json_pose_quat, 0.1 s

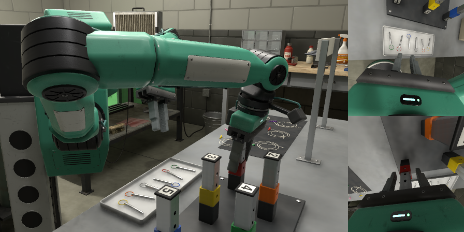R 433 -476 79, -12 12 -99, -71 -71 -1, 54. L 281 -324 120, 2 -52 -85, -76 -56 33, 23. Camera 163 -1027 354, 21 94 -28, 98 -21 1
{"right": {"position": [0.433, -0.476, 0.079], "rotation": [0.035, -0.921, 0.381, 0.077], "gripper": 0.054}, "left": {"position": [0.281, -0.324, 0.120], "rotation": [0.244, 0.876, -0.398, 0.120], "gripper": 0.023}}

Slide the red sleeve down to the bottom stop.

{"right": {"position": [0.430, -0.472, 0.096], "rotation": [0.036, -0.921, 0.380, 0.077]}, "left": {"position": [0.281, -0.324, 0.119]}}
